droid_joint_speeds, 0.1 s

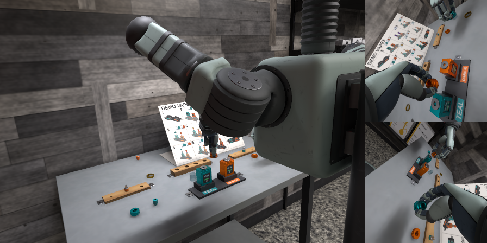R joints 127 66 34 114 32 -23 -115, 415 -251 113, 0 0 -100, 26 97 0, 19, tips 13 22 104, 20 52 106, 5 54 105, -8 36 47. L joints 124 15 51 131 37 28 -18, 400 17 133, -1 0 -100, -83 55 1, 18, tips 13 -23 104, 19 -55 105, 5 -54 105, -8 -36 47. Torso joints 807. Base. Camera -240 497 451, 85 -48 -24, -50 -86 -7

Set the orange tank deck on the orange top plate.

[0.02, -0.01, 0.00, 0.01, 0.01, 0.00, 0.02, 0.95, 0.000, 0.000, 0.000, 0.000, 0.000, 0.000, 0.000, 0.000, 0.000, 0.000, 0.000, 0.000, -0.13, -0.68, 0.27, -0.48, 0.22, -0.13, 0.44, 0.96, 0.000, 0.000, 0.000, 0.000, 0.000, 0.000, 0.000, 0.000, 0.000, 0.000, 0.000, 0.000, -0.006, 0.000, 0.000, 0.00]
